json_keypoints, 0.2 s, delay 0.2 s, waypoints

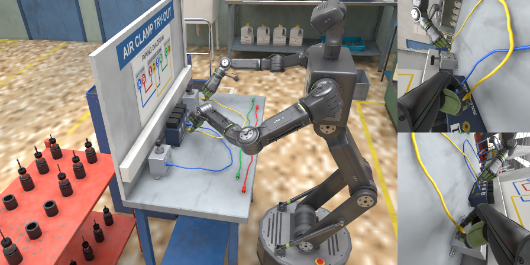R 623 -305 58, 55 0 -83, 0 100 0, 3, tips 17 33 124, 16 58 126, 7 45 63, -10 43 56, -22 42 50. L 621 27 61, 55 0 -83, -1 100 0, 3, tips 16 -34 124, 16 -58 125, 6 -45 62, -10 -43 56, -22 -42 51. Base. Camera 222 1417 996, 21 -81 -55, -97 -23 -4
{"right": {"points": [556.8, -304.5, 158.4, 623.1, -316.3, 58.4, 623.0, -292.8, 58.3], "thumb": [17.1, 33.3, 124.2], "index": [15.6, 58.4, 125.9], "middle": [6.9, 45.2, 62.7], "ring": [-10.0, 43.3, 55.6], "little": [-21.8, 41.8, 50.4]}, "left": {"points": [555.1, 26.8, 160.7, 621.3, 38.5, 60.6, 621.5, 15.7, 60.7], "thumb": [15.5, -33.8, 124.3], "index": [15.8, -58.1, 125.5], "middle": [6.1, -45.2, 62.3], "ring": [-10.5, -43.1, 55.6], "little": [-22.1, -42.3, 50.7]}, "base": [0.0, 0.0, 0.000]}

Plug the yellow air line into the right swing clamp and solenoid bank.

{"right": {"points": [556.2, -303.3, 159.8, 622.5, -313.4, 59.8, 622.5, -293.4, 59.7], "thumb": [18.6, 48.4, 118.9], "index": [18.4, 43.3, 120.1], "middle": [6.8, 45.2, 62.0], "ring": [-10.4, 42.8, 55.6], "little": [-21.4, 41.8, 50.4]}, "left": {"points": [554.8, 27.0, 161.4, 621.0, 37.2, 61.3, 621.2, 17.2, 61.4], "thumb": [17.6, -48.4, 119.7], "index": [17.9, -44.0, 120.2], "middle": [6.0, -45.2, 62.4], "ring": [-10.7, -43.4, 55.4], "little": [-21.4, -41.4, 51.4]}, "base": [0.4, 0.0, 0.000]}
